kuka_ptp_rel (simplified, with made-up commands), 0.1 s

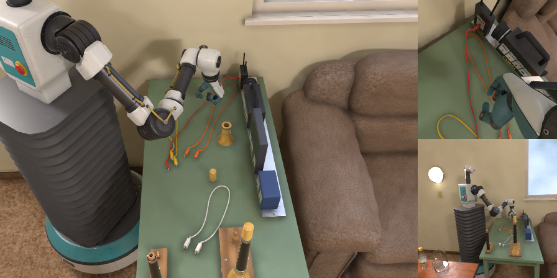R joints 1 41 109 41 -99 58, 367 -384 859, -33 42 -85, 63 -57 -53, 8, tips 17 30 106, 18 64 108, 6 43 74, -10 40 66, -21 39 60. Torso joints 380. Base. Camera -580 -967 1922, 56 33 -76, 52 -86 1

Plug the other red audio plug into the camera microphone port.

PTP_REL {A1 -0.64, A2 0.50, A3 0.57, A4 0.45, A5 0.21, A6 -2.17}
GRIP(8.6)
